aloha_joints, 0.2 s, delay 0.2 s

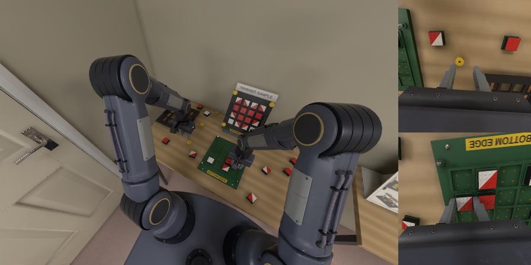R joints -36 50 -16 110 -13 30 44, 399 -43 853, 0 0 -100, 14 99 0, 34. L joints -6 31 -17 108 -17 41 -5, 438 268 909, 0 -1 -100, 15 99 -1, 35. Torso joints 541. Base. Camera 42 29 1546, 56 22 -80, 37 -93 0
[-0.104, 0.542, -0.298, 1.878, -0.293, 0.707, -0.083, 0.32, -0.622, 0.873, -0.276, 1.921, -0.221, 0.526, 0.767, 0.31, 0.541, 0.000, 0.000, 0.000]

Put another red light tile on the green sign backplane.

[-0.304, 0.606, -0.263, 1.896, -0.303, 0.708, 0.090, 0.42, -0.626, 0.800, -0.277, 1.921, -0.222, 0.598, 0.750, 0.42, 0.541, 0.000, 0.000, 0.000]
